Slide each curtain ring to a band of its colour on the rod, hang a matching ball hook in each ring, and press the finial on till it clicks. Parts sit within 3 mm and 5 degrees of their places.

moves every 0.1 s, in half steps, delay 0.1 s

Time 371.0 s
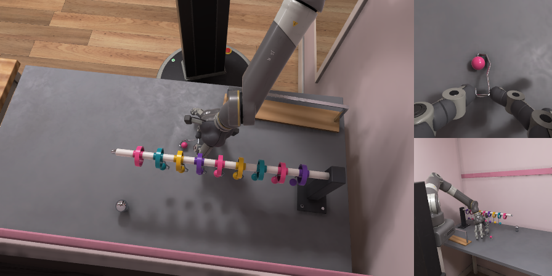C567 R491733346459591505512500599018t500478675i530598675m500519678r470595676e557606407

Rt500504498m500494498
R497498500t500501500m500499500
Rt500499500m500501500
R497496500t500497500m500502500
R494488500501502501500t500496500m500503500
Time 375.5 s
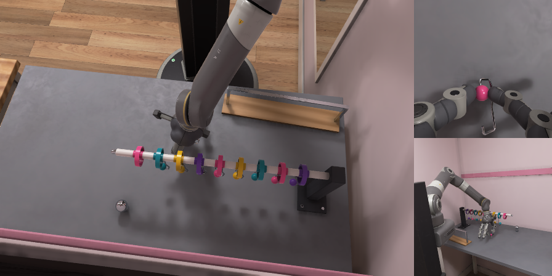C567 R476731347485598510538496592014t500479676i530609670m500516678r470605671e532596397

R467482497479524464500
R469478496477524463500
R469474493477524463500
R467472492476524464500
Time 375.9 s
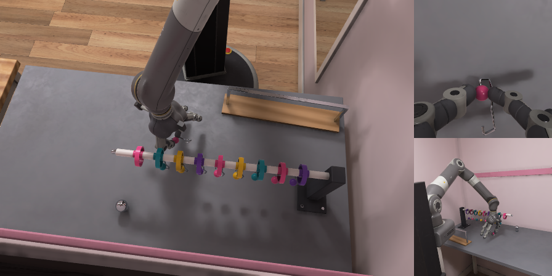C567 R470727346512599494554499584014t500479676i530607671m500516678r470599675e507584398

R471470490476524464500
R474470487474524466500
R474474484473524467500
R475478483473524467500
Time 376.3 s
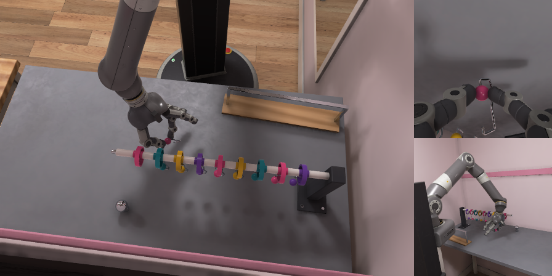C567 R464720343533590472569497573014t500479676i530606671m500516678r470599675e484578402

R478482483472524469500
R478486483472524469500
R481488482470524470500
R481490480470524470500
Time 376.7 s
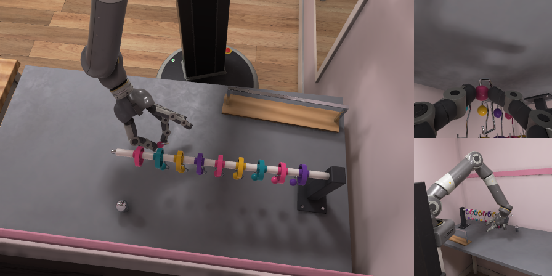C567 R458715338545570444582493557014t500479676i530606671m500516678r470599675e461581409

R483494480472522472500
R486496482473520476500
R491496486479516481500
R494498492485512487500
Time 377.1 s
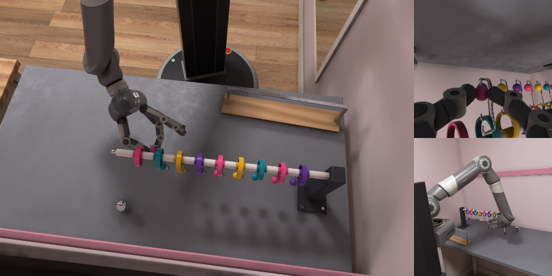C567 R455713334546550427588488546014t500479676i530606671m500516678r470599675e450587412

R498500496491506492500
hold
hold
hold
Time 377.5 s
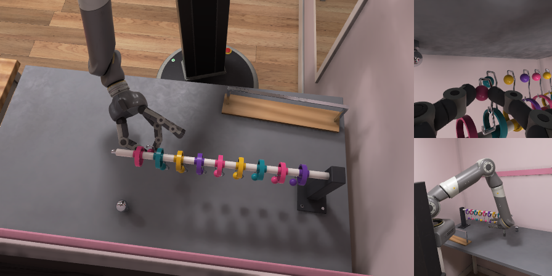C567 R454712333544542421589485542014t500479676i530606671m500516678r470599675e445591413

hold
R499500486500504500500
R497500470500508500500
R498500466500508500500
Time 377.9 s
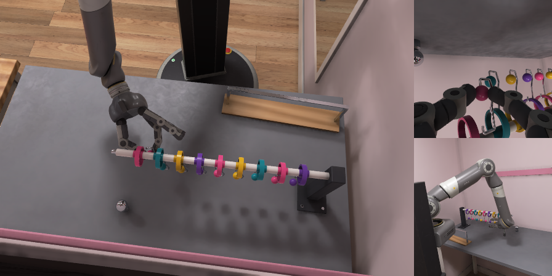C567 R454712330543542420590485541014t500479676i530606671m500516678r470599675e445591413

R496500469500508500500
R492498479499506499500
R487498488
R481500497500502497500
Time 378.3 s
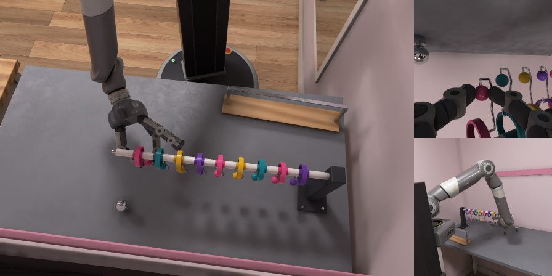C567 R452712324539541418592485536014t500479676i530606671m500516678r470599675e446592411

R482502502
R487506502498500496500
R492512500498500493500
R497518500500500494500
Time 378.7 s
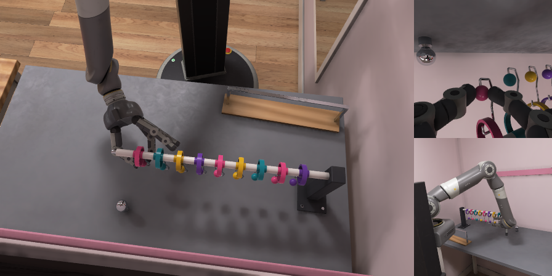C567 R449713324540539417592482536014t500479676i530606671m500516678r470599675e444594412

R501516501498500496500
R503510500500500497500
hold
hold
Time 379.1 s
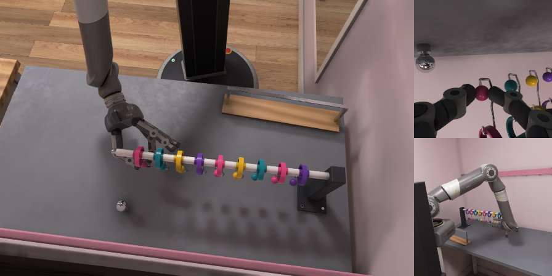C567 R449716324541538417591479536014t500479676i530606671m500516678r470599675e442598411

hold
R499500501t500506498i500501500m500492497
Rt500501500m500499500
R500498503t500498500m500501500
R497498506t500497500i500500501m500502500
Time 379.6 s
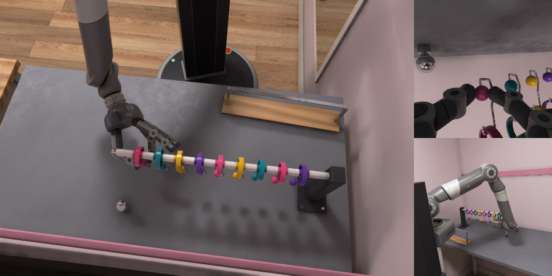C567 R449716325541538417591480536015t500479676i530606671m500517678r470599675e442598411

R490490520t500496500i500500501m500503500
R483480533501502499500t500492500i500505497m500509500r500507496
R483468539505512491500t500485500i500510493m500517500r500515491
R492458536509522484500t500484500i500511492m500518500r500519487
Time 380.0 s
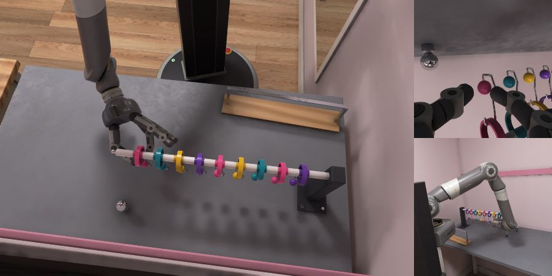C567 R446713330540539417592478534028t500472676i530609670m500524678r470603673e441592416

R497450530513530480500i500509493r500516488
R500446524514536475500i500507494r500510492
R502444521516540474500i500507494r500507494
R501446520517538472500i500505495
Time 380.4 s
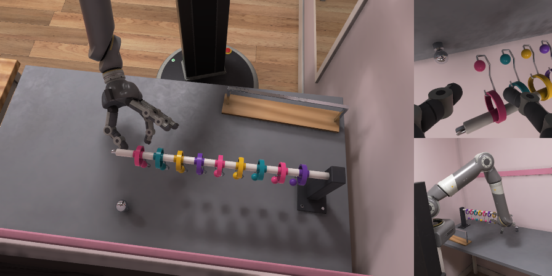C567 R445703336528541413592463511056t500459676i530619662m500539678r470620661e444581421

R501446520517538472500
R501448520516538474500
R504446520516538474500r500501499
R502448518519538474500
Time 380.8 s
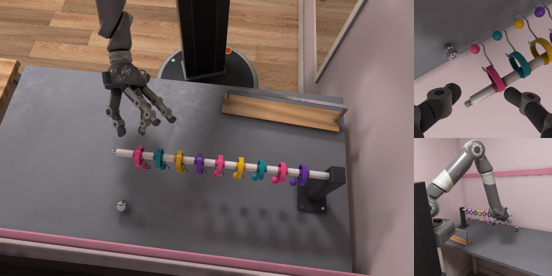C567 R445691340510548413580444479058t500458676i530624657m500539678r470624658e453565430

R501448514519538474500i500501500
R499452507516538474500
R496456499516538474500
R492460488517538472500
